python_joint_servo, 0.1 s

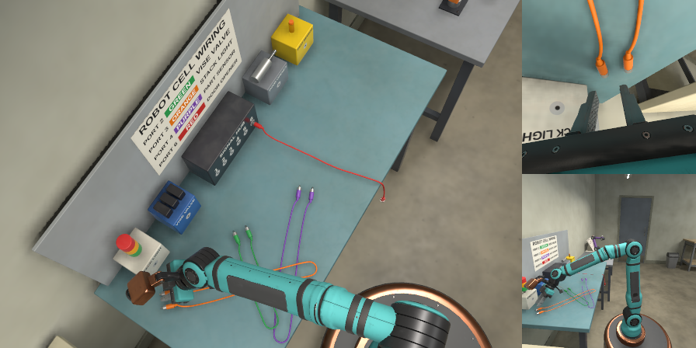R joints -8 0 115 40 35 -60, 737 174 876, 51 44 -74, -65 76 0, 32. Camera 236 185 2381, 26 -28 -92, -87 -48 -10
arm.servo_j([-0.134, 0.007, 1.999, 0.698, 0.605, -1.052])
arm.gripper.move(0.032)

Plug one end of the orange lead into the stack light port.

arm.servo_j([-0.130, 0.012, 2.013, 0.718, 0.592, -1.079])
